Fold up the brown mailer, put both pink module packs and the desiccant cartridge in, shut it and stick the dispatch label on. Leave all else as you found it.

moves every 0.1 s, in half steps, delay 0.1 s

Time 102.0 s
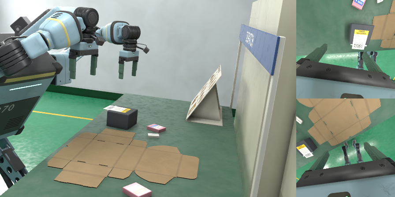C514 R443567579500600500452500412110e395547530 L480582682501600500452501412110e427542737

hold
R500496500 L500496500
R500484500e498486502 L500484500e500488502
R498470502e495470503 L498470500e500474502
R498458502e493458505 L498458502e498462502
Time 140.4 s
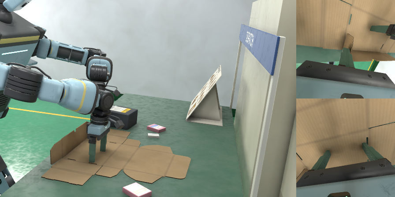C514 R463638560500600500477500403100e413562506 L453622604498595470478470407000e440568694

L498504489499500504500
L517502526499500494500
L531502557506498489500
L540504575518498491500e489474534
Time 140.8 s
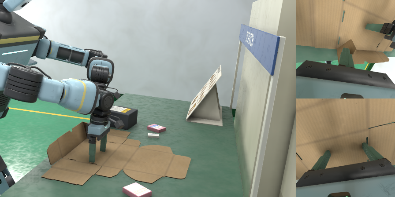C514 R463638560500600500477500403100e413562506 L453622604498595470478470407000e439568696

L553506588533500497500
L564508595543500499500
L560516598543500501500
L551522600537500499500
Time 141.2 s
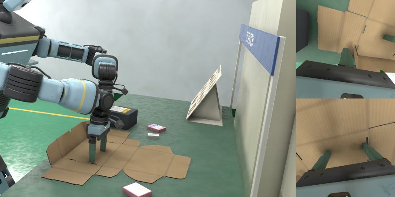C514 R463638560500600500477500403100e413562507 L464623623501600494478495403000e439562699

L542528596529500496500e489492522
L534534584521500496500e487496526
L521542555509500498500e488508520
L511552525498500502500e489518512
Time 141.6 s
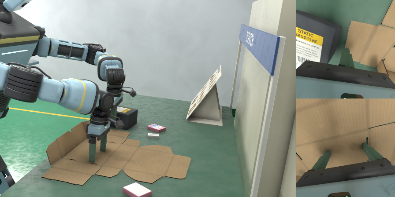C514 R463638560500600500477500403100e413562506 L472629643503599513478514403000e436562703

L507548506491500502500
L504536499489500502500
L502522498
L504508501498500502500
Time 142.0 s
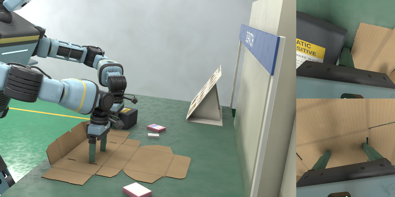C514 R463638560500600500477500403100e413562507 L472637645502600507477508403000e434565705

hold
hold
hold
L515506489493500503500
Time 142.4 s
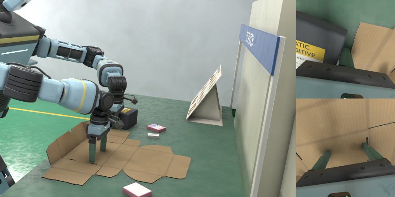C514 R463638560500600500477500403100e413562507 L472637645502600507477507403000e434565705

L523502478487500503500
L519502475489500502500
L508502479
L504498482
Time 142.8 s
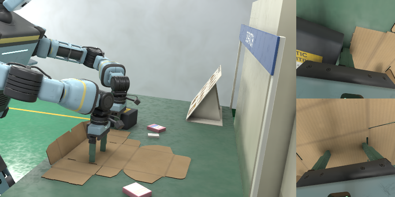C514 R463638560500600500477500403100e413562506 L474637642500600501478501403000e435566704

L504492482496502501500
L504476480491502502500
L503460476485500503500
L499450465470500506500
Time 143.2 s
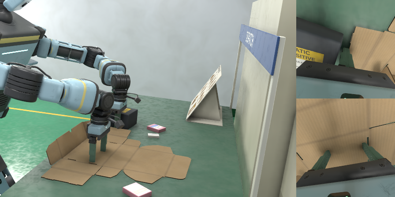C514 R463638561500600500477500403099e413562507 L475632641499600497477497403000e434565705

L495446452460500508500
L489452432464500507500e496492507
L487462416474500505500e511494486
L484472407e526498462
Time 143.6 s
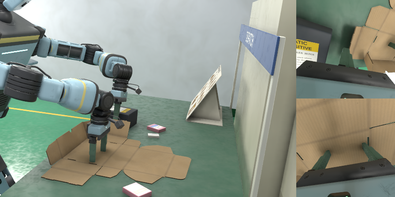C514 R463638561500600500477500403099e413562507 L472620630494597475478474406000e434562707

L485480411500502500500e533498448
L487476416e532494443
R499532496 L486470420498500500500e527492448
L487480432494498501500e518496461
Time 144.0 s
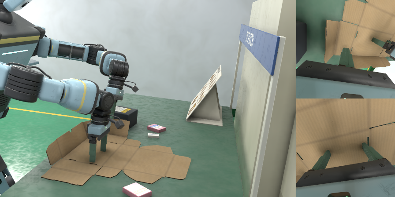C514 R463638561500600500477500403099e413562507 L468614612494596474478473406000e440561696

L492486449491500502500
L502478482
L516470511500500500540
L543458529513500497540
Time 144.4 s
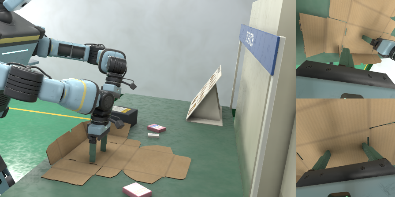C514 R463638561500600500477500403099e413562507 L468609607494595471478470407003e442560693

L570458535528500493540
L593480525538500492540
L606512511540500492528
L599550496527500495500e521500408
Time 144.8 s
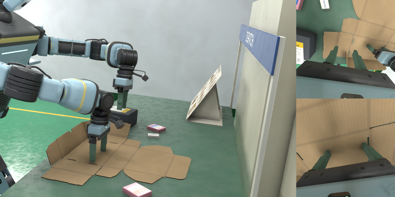C514 R463638561500600500477500403099e413562507 L485604613499600495477495403059e446553680

L580580486e511524427
L549602481495500497500e504546460
L520608480487500495500
L507598485489500496500
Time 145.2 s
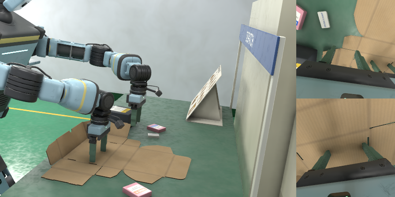C514 R463638561500600500477500403099e413562507 L496623609500600495477495403059e447561670

L500578488
L500558492496500499500
L501542496498500500500
L504524499
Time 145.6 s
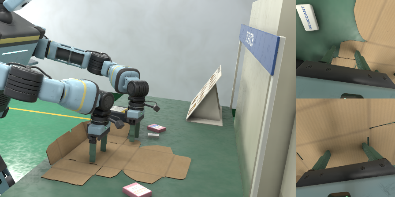C514 R463638561500600500477500403099e413562507 L496636608502600491477492403059e446569669

hold
hold
hold
hold
L502504488
